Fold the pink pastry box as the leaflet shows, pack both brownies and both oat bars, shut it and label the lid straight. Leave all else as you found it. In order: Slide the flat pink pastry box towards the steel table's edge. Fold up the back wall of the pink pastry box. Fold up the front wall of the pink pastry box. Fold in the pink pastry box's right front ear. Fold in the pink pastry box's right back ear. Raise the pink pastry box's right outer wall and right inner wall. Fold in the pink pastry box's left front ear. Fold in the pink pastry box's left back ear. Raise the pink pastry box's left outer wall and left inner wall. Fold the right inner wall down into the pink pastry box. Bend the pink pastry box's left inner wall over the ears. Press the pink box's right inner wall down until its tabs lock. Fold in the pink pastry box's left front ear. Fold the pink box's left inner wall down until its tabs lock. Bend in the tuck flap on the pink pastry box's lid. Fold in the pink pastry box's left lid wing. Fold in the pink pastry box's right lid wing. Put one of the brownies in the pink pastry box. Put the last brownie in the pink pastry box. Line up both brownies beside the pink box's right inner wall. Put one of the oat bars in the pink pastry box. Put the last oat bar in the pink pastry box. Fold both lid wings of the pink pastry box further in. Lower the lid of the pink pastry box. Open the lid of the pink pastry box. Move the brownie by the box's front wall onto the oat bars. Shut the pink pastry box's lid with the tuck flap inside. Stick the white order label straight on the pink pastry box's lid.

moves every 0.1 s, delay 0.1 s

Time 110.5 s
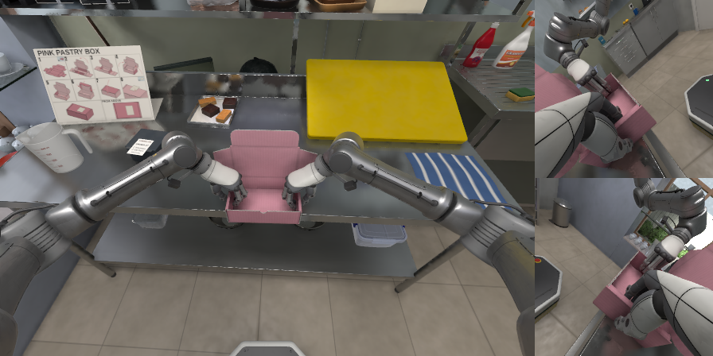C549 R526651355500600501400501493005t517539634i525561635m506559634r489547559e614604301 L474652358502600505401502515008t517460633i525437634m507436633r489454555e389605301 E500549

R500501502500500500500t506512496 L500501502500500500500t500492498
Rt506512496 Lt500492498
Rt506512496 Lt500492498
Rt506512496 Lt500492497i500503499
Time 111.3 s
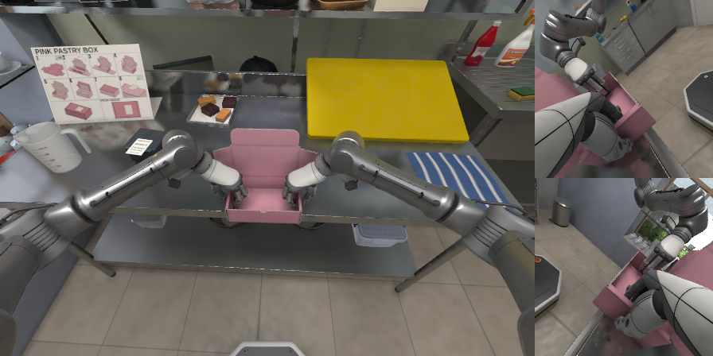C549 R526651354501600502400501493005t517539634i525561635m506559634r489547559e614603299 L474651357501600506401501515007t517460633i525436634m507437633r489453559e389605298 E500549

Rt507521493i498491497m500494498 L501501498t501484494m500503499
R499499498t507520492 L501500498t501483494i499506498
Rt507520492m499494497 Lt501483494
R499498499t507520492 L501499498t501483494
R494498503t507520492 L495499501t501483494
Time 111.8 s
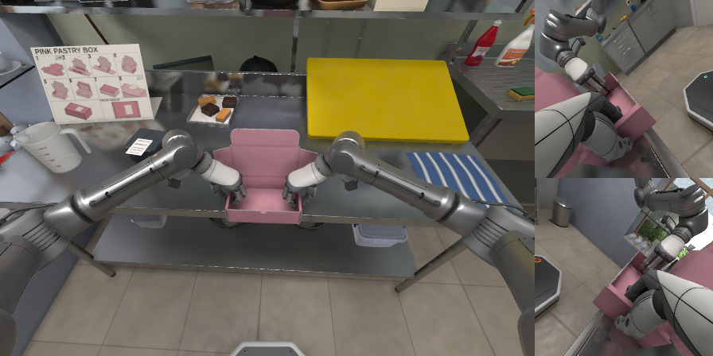C549 R526651353501600501400501493004t517539634i525561635m506559634r489547560e614603298 L474651357501600506401500515005t517459633i525437634m507438633r489453559e389604298 E500549

R486498508500499500500t507520492 L488499505499499500500t501484494
R480499511t507521492 L482500509t501484494m499503499
R478499512500499500500t507521492 L480500510t501484494
R479499512500499500500t507521492 L480500510500499500500t501484494
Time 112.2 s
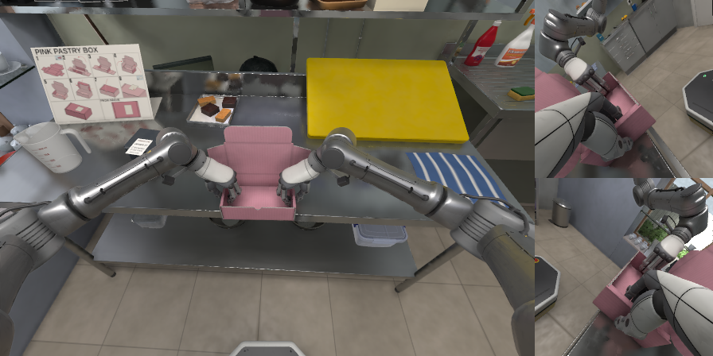C549 R521651357501600501400501492004t517539634i525560635m506559634r489547560e610603302 L468651360501600505401500514005t517458633i525437634m506438633r489453560e387603298 E500549

R479499512t507521492 L481500510500498500500t501484494
R479499512500499501500t507521492 L481499510t501484494
R479499511t507521492 L481499509499499500500t501484494
R485499508500499500500t507521492 L486500506t501484494
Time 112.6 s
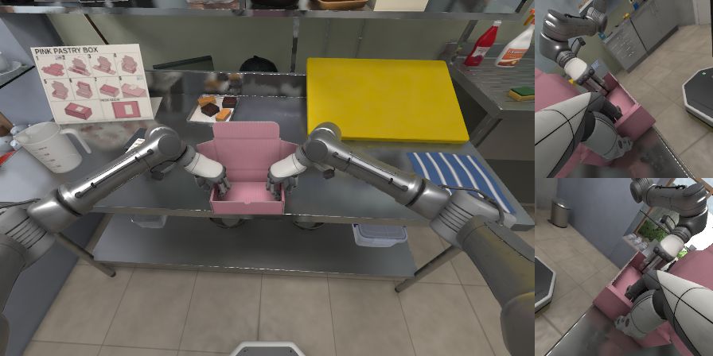C549 R512651363500600501400500490004t517539634i525560635m506559634r489547560e600603309 L459651365501600505401500512005t517458633i525437634m506438633r489453560e384600297 E500549

R493499503t507521493m500495498 L494500502500499500500t501484494
Rt507521492 Lt501484494
Rt507521492 Lt501484494
Rt507521492 Lt501484494
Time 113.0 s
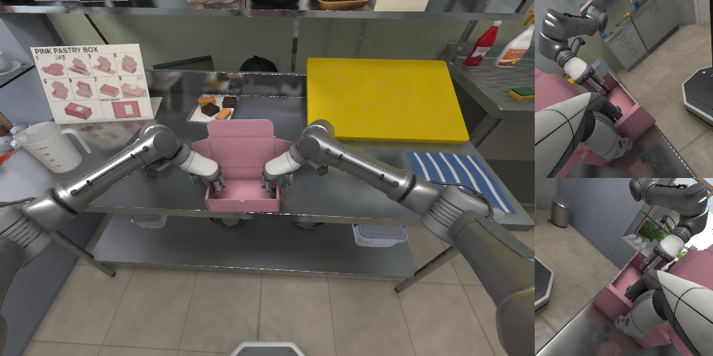C549 R510650364501600501401501490004t517539634i525560635m506559634r489547560e598602310 L457651365501600505401500511005t517458633i525437634m506438633r489453560e384600297 E500549

Rt507521492 Lt501484494 B501503496
Rt507521492 Lt501484494 B503509487
Rt507520492 Lt501484494 B506518475
Rt507520492 Lt501485494 B510527463
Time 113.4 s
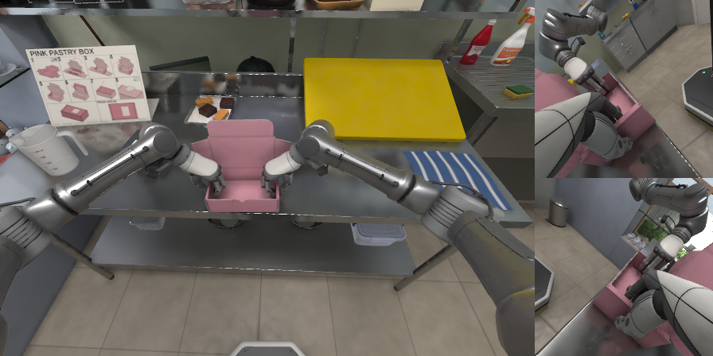C549 R510650364501600501401501490004t517539634i525560635m506559634r489547560e597603311 L457651366501600505401500511005t517458633i525437634m506438633r489453560e383600296 E500549

Rt507520492 Lt500485494 B513535452
Rt507520492i499491496 Lt500485494 B516541442
Rt507520492 L500500500t500484494 B518546433
Rt506520492 Lt500484494 B521551426
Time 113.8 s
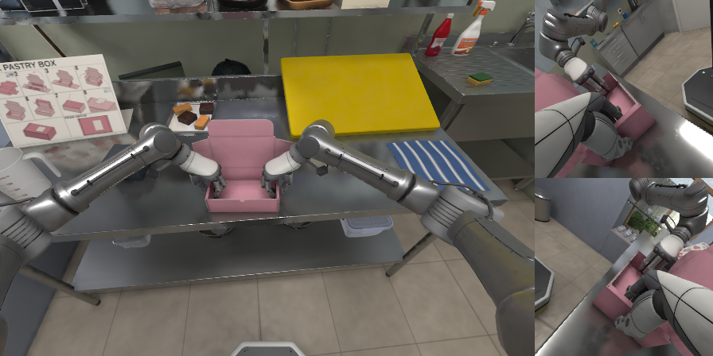C549 R510650364501600501401501490004t517539634i526560635m506559634r489547560e598603310 L458651366501600505401500511005t517458633i525437634m506438633r489453560e384600297 E500549

Rt506520492 Lt500484494 B522555422
Rt507520492 Lt500484494 B523557419
Rt507521492 Lt500484494 B523558418
Rt507521492 Lt500484494 B523557418
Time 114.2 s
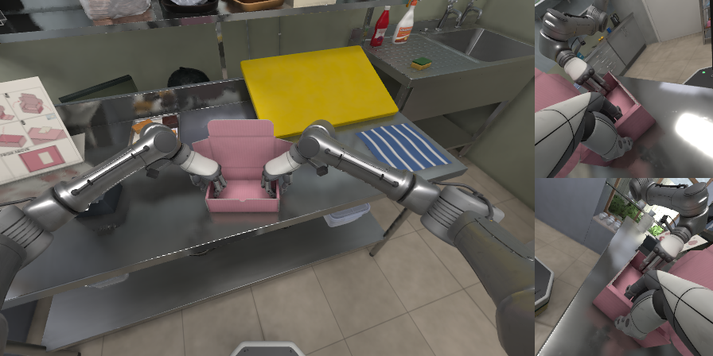C549 R510650364501600501401501490004t517539634i526560635m506559634r489547560e599603310 L458651366501600505401500511005t517458633i525437634m506438633r489453560e384600297 E500549

Rt507520492m500495497 Lt500484494 B523555421
Rt507520492 Lt500484494 B521552426
Rt507520493 Lt500484494 B519548432
Rt507521493 Lt500484494 B516542440
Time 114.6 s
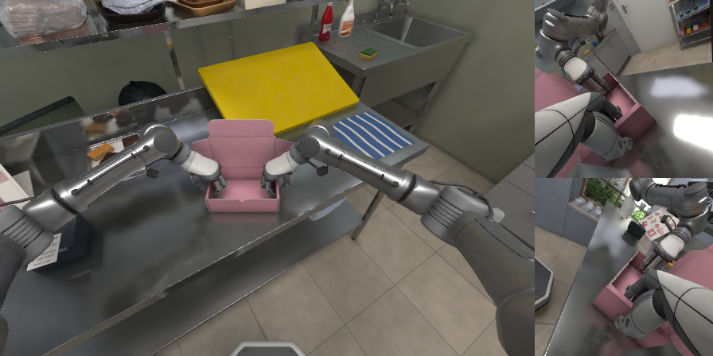C549 R510651364501600501401501490004t517539634i526560635m506559634r489547560e599603311 L458651366501600505401500511005t517459633i525437634m506438633r489453559e385600293 E500549

Rt507520493 Lt500484494 B514535450
Rt507521493 Lt500484494 B510527461
Rt507521492 Lt500484494 B507520472
Rt507521492 Lt500484494 B504511485
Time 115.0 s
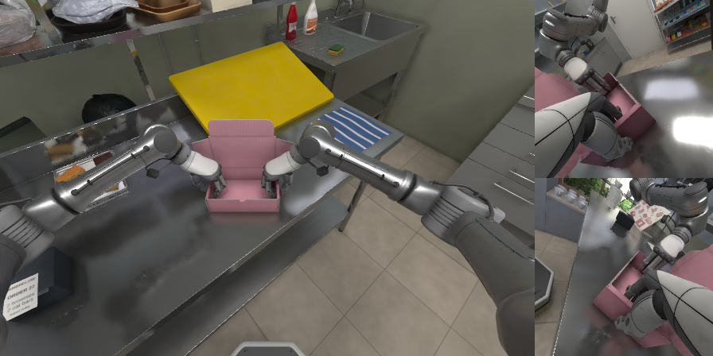C549 R511651364501600501401501490004t517539634i526560635m506559634r489547560e599603310 L458651365501600505401500511005t517459633i525437634m506438633r489453559e385600295 E500549

Rt507520492 Lt500484494
Rt507520492 Lt500484494
Rt507520492 Lt500484494
Rt507520492 Lt500484494
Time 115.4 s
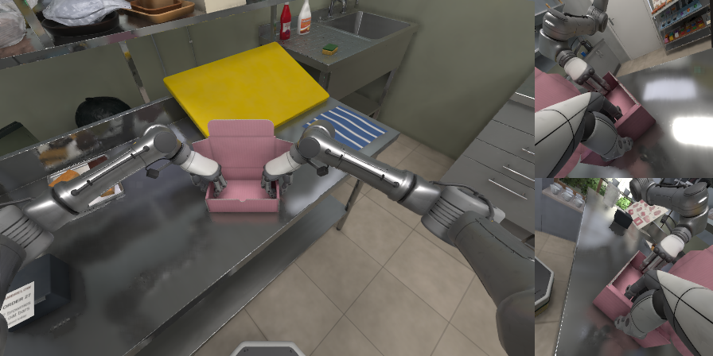C549 R510650364501600501401501490004t517539634i526560635m506559634r489547560e598603310 L458651365501600505401500511005t517458633i525437634m506438633r489453560e384600297 E500549

R499499499t507520492 Lt500484494
Rt507520493 Lt500484494
Rt507521493m500495498 Lt499484494
Rt507521492 Lt499484494
Rt507521492 Lt499484494
Rt507521492 Lt499484494
R500499499500500500500t505516494i498493497m500496498 L500499499t499488496i499505499m500502499
R500501499t502505498i499498499m500499499 L500501499t500496499i500502500m500501500
R500502499t500499500i501500500m500501500 Lt500501500i500500499m500499500
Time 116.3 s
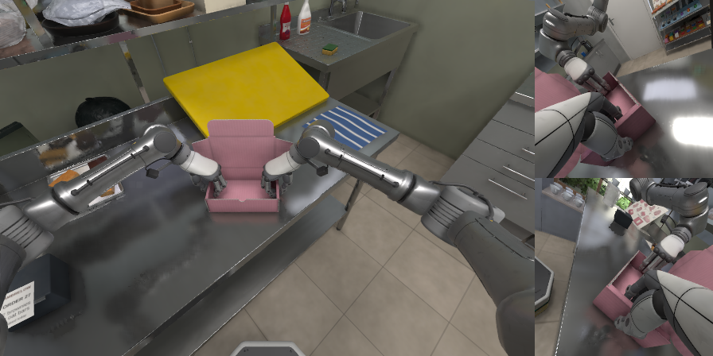C549 R510650364501600501401501490005t517539634i525561634m506559634r489547560e598603310 L458651365501600505401500511005t517459633i525436635m506438633r489453560e384600297 E500549

R501500499i501500500 Li500499500
R501497499i500501500m500501500 L500498499i500499500m500499500
R501496499t500500499m500501500 L500497499t500500499i500499500m500499500
R501494499t500498500i500503500m500503500 L500493499t500502500i500497500m500497500
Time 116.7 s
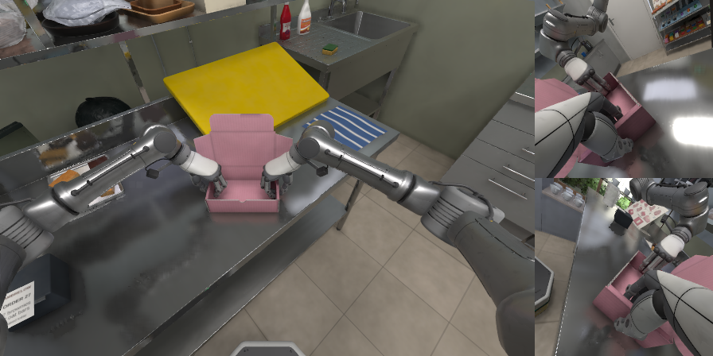C549 R510650364501600501401501490009t516537634i526563635m506561635r489547560e598602310 L458651365501600505401500511009t517461633i526434635m506436633r489453560e384600297 E500549

R501483498t499493500i500507500m500508500r500499503 L501481498t498510500i500493500m500492501r500501502
R501471496t499491500i500512500m500513500r500499505 L500468497t498514501i500488500m500486501r500502506
R499466495500501500500i499512500m500512500r500499506 L499463496500499499500t498514501i499484500m500484501r500503507
R496471496501503501500i499508500m500505501r500499506 L497465496500497497500t498512500i499484499m501488501r500502507
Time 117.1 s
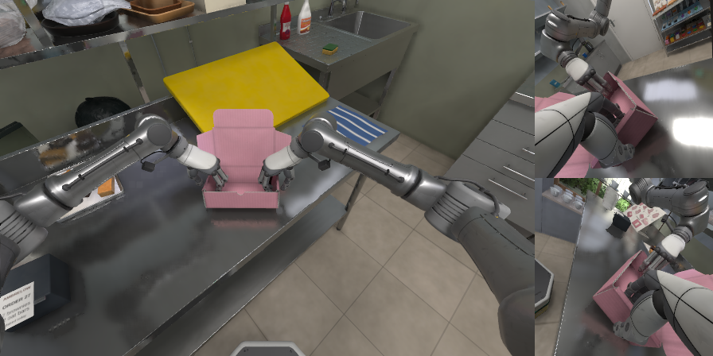C549 R510641363501600501400501490031t515528634i526577635m507574635r489546565e600599311 L457640365501600505401501511038t515474634i526419635m506421635r489456566e381596297 E500549

R487481497502508502500t500499500i499503499r500498505 L494469499500492492500t498511500i499484499m501490501r500501505
R479492497502514502500m500498500r500498504 L490473501500488488500t498509500i499487498m500493500
R474498496503517503500t500503500i500502500m500499500 L488476502500486486500t499506500i500496500m500497500
R473501496504517503500t501512498i500497500m500496499r500500499 L487477502500486485500i501505501r500500501
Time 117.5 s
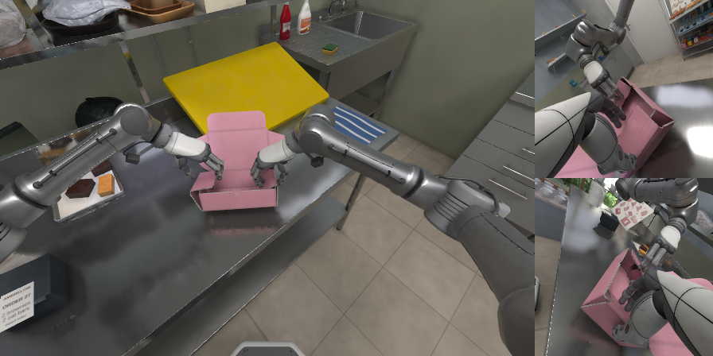C549 R504636362499600503400499504035t515526634i525580634m507575635r489543571e599599311 L455630365512599507401512499062t513485634i524402634m507411635r489457571e377594294 E500549

R479509497503513503500t502520495i500491499m500492497r500500497 L488476503499485484500i501508502
R487519497502508502500t502523493i499487498m500489496r500500497 L488475505499484484500i501507501
R495530499501504501500t501516495i499491499r500500497 L489476508499484485500
R499535499t500512497i500497500m500492498r500500497 L490478509499485486500
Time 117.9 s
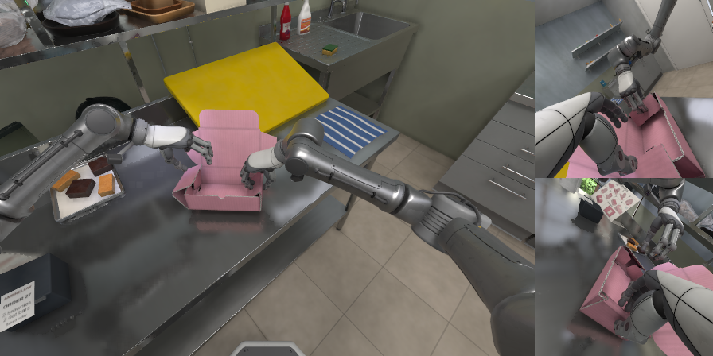C549 R496641362496600507402495520022t516534633i525572634m507573635r489543568e595607309 L451620367532594510408533478060t512487634i526410636m507412635r489457571e371595285 E500549

R501534499500501499500t500509498i500502501m500495499r500500497 L491479512499486487500
R503537499499501497500t500505499i501505501m500498501r500501497 L492480515499486487500
R503538500498500496500t500505499i501505501r500501497 L493482521498486487500
R504536500497500495500t500506499 L494482525497486488500
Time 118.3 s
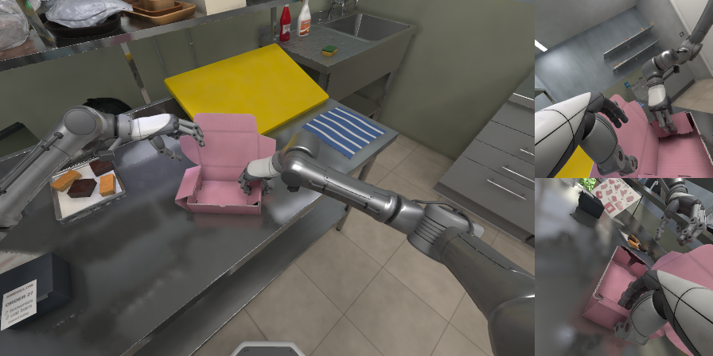C549 R495649364495599510402493521031t515530634i525575634m508579634r489544564e593612307 L447611374546587517423549459059t512487634i526411635m507412635r489457571e369598282 E500549

R506530499497501495500r500501499 L495481526497486488500
Rt501510498r500501502 L496480525498486488500
R508525499t501511498m499491500r500500503 L498487516499491492500
Rt501510498r500499503
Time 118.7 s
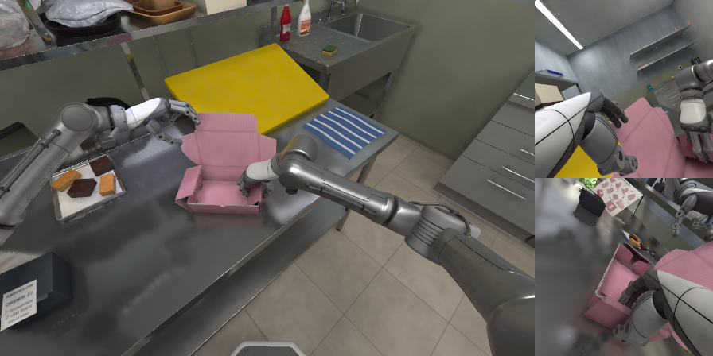C549 R494651364495599509402493520035t515527634i526577634m508580634r489545564e592613307 L445602385557579523442559444059t512487634i526411635m507412635r489457571e371600282 E500549

Rt501510498r500499503 L501499502
Rt501510498
Rt501510498r500500503
Rt501510498
Rt501510498r500500504 L502500502
L503500503
hold
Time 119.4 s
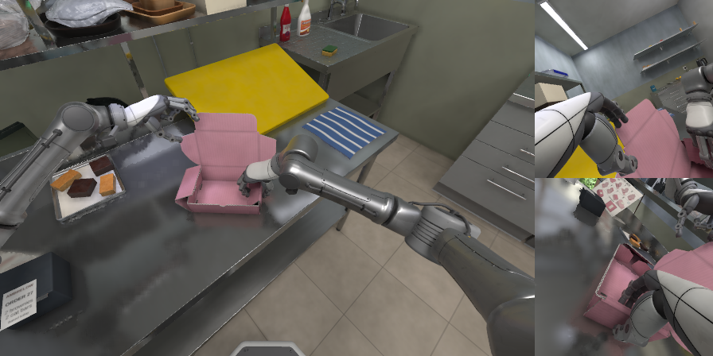C549 R494651364495599510402493520035t515527634i526578634m507580634r489544564e592613307 L446602385557578524442559444059t512487634i526411635m507412635r489457571e371600283 E500549

hold
R508525499
hold
R508522499496500495500 L495501500
R507515499494497495500 L482503496
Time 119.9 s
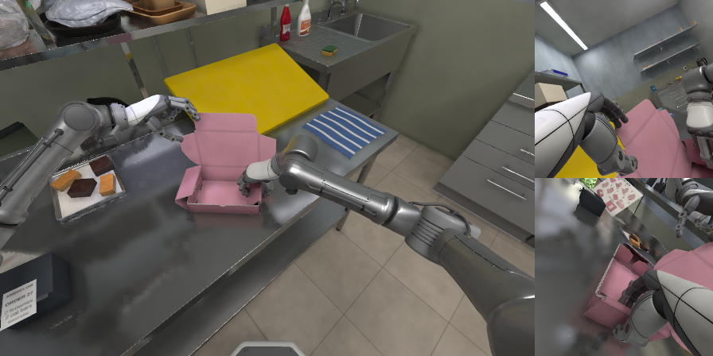C549 R494651364495599510402493520035t515527634i526578634m507580634r489544564e592613307 L446602385557578524442559444059t512487634i526411635m507412635r489457571e371600283 E500549

R505509499493495496500 L471505492
R504502499493494497500 L468505489
R504498498494493497500 L471505488500502500500
R505498498496492497500 L474507489501504500500
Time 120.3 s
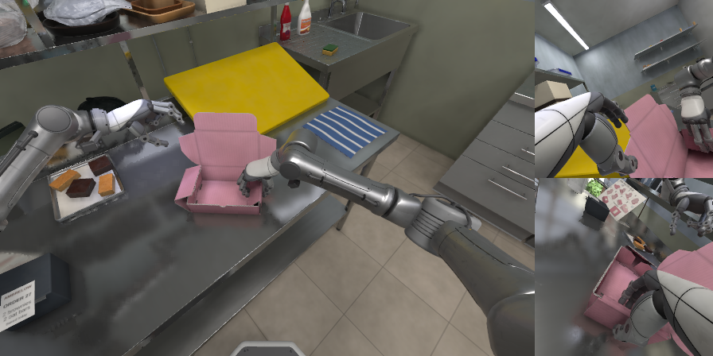C549 R494650363496600503401496514036t515527634i525579635m507580635r489544567e592609308 L434604381557578524442559444059t512487634i526411635m507412635r489457571e368600275 E500549

R505499498498491497500 L477511489503507501500
R505499498499491498500 L480515488504510501500
R504499499499491498500t501511498i500496500 L483517489504512501500
R504499499500492498500t501513498r500500499 L486518490504513501500
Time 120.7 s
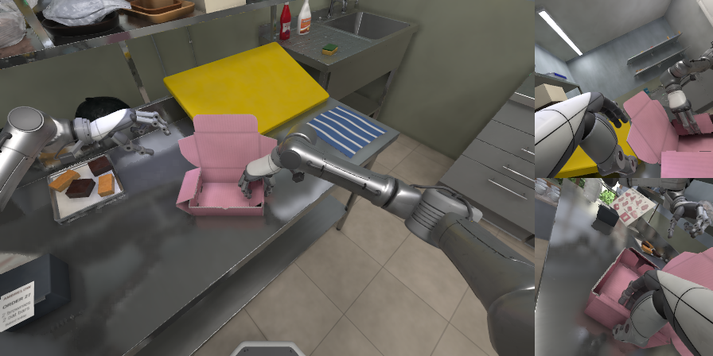C549 R496649362498600500400498501035t515526635i525578635m506578635r489544568e591605312 L424610376560578520435561455059t512487634i526411635m507412635r489457571e368602271 E500549

R503500499500493499500t501514497i500496499m500491498 L487518491505513501500
R504500499499495503500t502516496 L487517491505513501500
R503500499499498506500t502517496i499495499m500490498r500500499 L487517490504512501500
R503501499499499508500t502518496 L488517490504512501500
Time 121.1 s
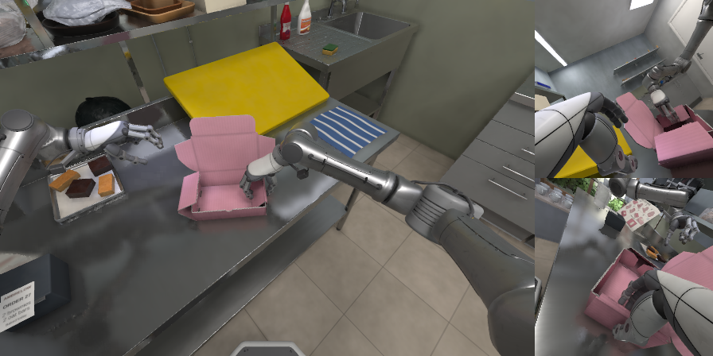C549 R497649362496600499400496494035t515527635i526578635m506578636r489544567e592604312 L419617373562577516429564470059t512487634i526411635m507412635r489457571e370604273 E500549

R503502499499500508500t502518495i499494499m500488497r500500499 L488517490505513501500
R503502499499500508500t502519495i500493499m500487496r500500498 L487517491505513501500
R503502499499500508500t502519495i500492498m500486495 L489515492503511501500
R502502499500500509500t502519495m500485495 L495508495501506501500
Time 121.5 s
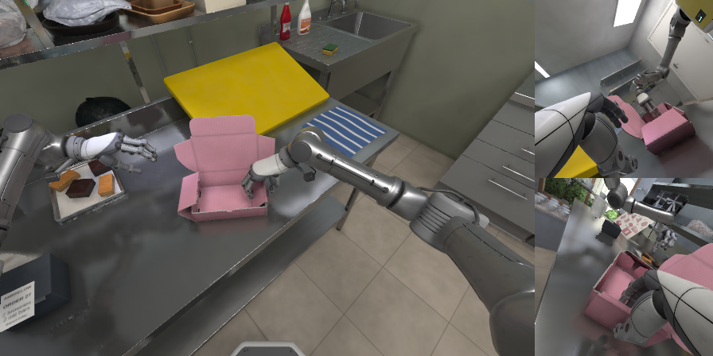C549 R497649362485599499401485494033t515529634i526578635m507579637r489545565e594607309 L413624369564576510425565487059t512487634i526411635m507412635r489457571e372605278 E500549

R502502498500500508500t502520494i499491498 L499502498
Rt502521494m500484494
R500503499499500501500t502522494i499491498m499483494r500501499 L501500499500500500500
R499503499500500495500t502523493i499490498
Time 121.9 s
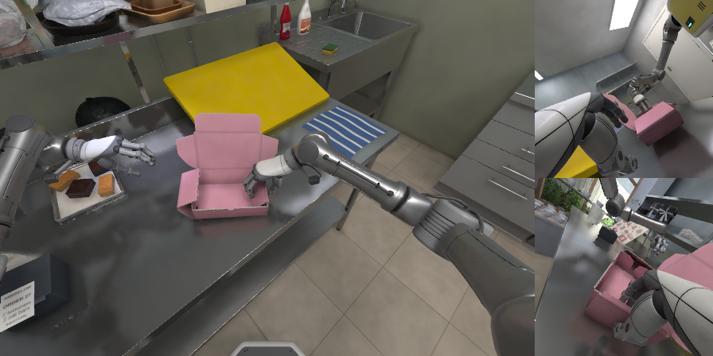C549 R497649362477597498403477494032t515530634i526577635m507579637r489545564e595609307 L412625368564576508424564490059t512487634i526411635m507412635r489457571e373604280 E500549

R499504499501500491500t502524493m499482494
R499504499501500490500t502524493i498489498m500481493
R500504499500500491500t502525492i498488497r500500499
Rt502525492i498487497m499480492
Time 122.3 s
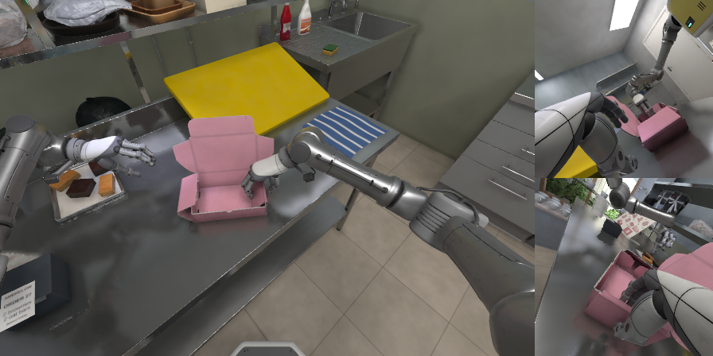C549 R497650362488599499401488493031t515531634i525577635m507579637r489546563e594607309 L412626368564576508424565490059t512487634i526411635m507412635r489457571e374604280 E500549

R502503499500501498500t502526491m499479492
Rt502527491i499487497
Rt502528490i499486497m499478492r500500499
Rt502529490
Rt503530489i498485496m499477491r500501499
Rt503531488 L500498498
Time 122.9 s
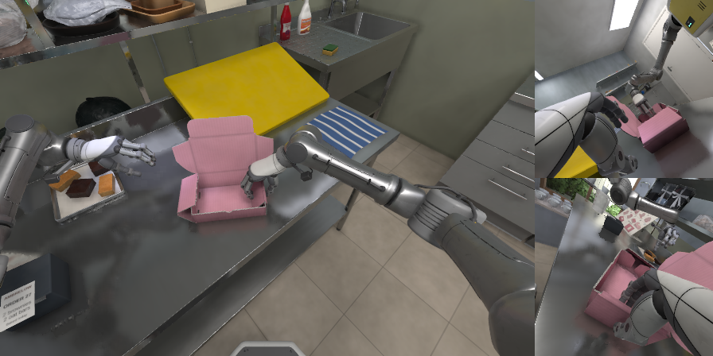C549 R497650362491600499401491494030t515531634i526577635m507579636r489546561e593606311 L412626368564576508424565490059t512487634i526411635m507412635r489457571e374604280 E500549

Rt503532488i498484496m499476490
Rt503532488r500500499
Rt503532488
Rt503532488
Rt503532488
Rt503532488 Le494490502
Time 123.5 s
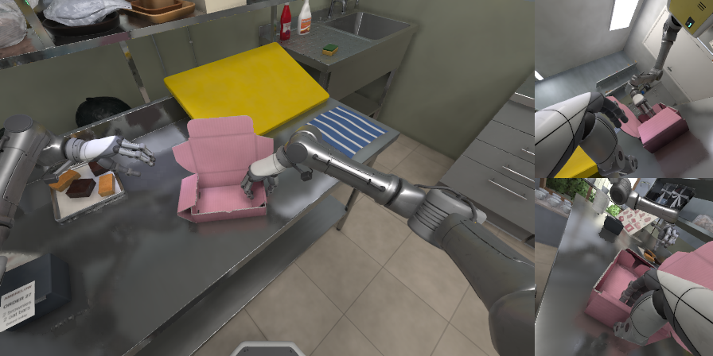C549 R497650362491600499401491494030t515531634i526577635m507579636r489546560e593606310 L412625368564576508424565490059t512487634i526411635m507412635r489457571e373604279 E500549

Rt503532488 Le488481501
Rt503532488 Le486476502
Rt503532488 Le487476503
Rt503532488 Le489476504
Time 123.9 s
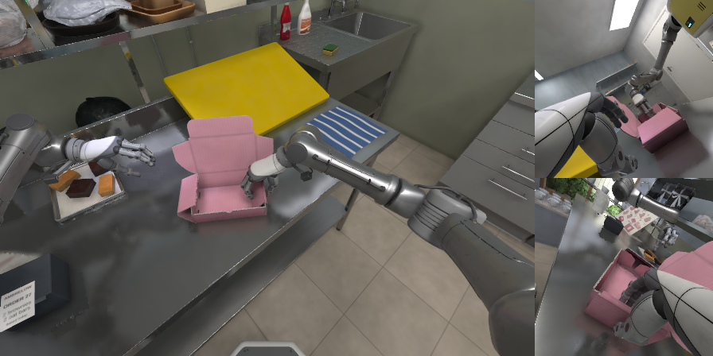C549 R497650362491600499401491494030t515531634i526577635m507579636r489546560e593606311 L412626368564576508424565490059t512487634i526411635m507412635r489457571e369598279 E500549

Rt503532488
Rt503532488
Rt503532488
Rt503532488
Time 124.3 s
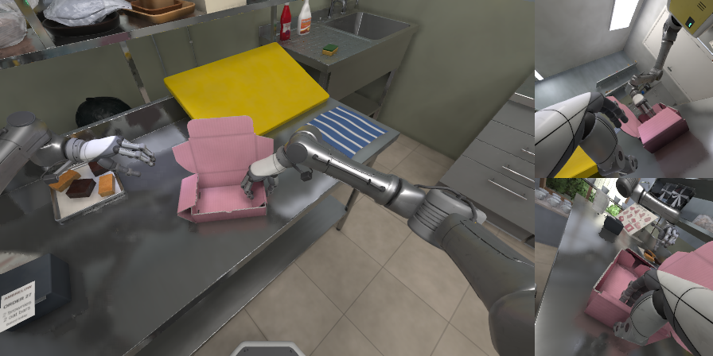C549 R497650362491600499401491494030t515531634i526577635m507579636r489546560e593606310 L412626368564576508424565490059t512487634i526411635m507412635r489457571e366592279 E500549

Rt503532488
Rt503532488
Rt503532488m498475489 Lt499505501i500493499m500497500r500500501
Rt502532488 Lt497521499i500476494m500484497r500501511
Rt502532488 Lt495539491i499459485m500465490r498478539
Rt502532488 Lt495541484i499462483m500459484r497431546
Rt502532488 Lt497529483i499472483m500468483r497405521
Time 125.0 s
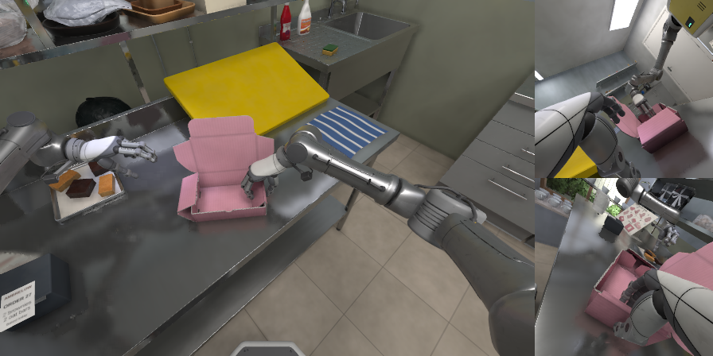C549 R497650362491600499401491494030t515531634i525577635m506578636r489546560e593606311 L412626368564576508424565490104t509509633i526386629m507393632r488455590e366592279 E500549

Rt502532488 Lt499514489r502431498
Rt502532488 Lm499490492r503467487
Rt502531488 Lt500503496r502489493
Rt502531488 Lt500501498m500497498
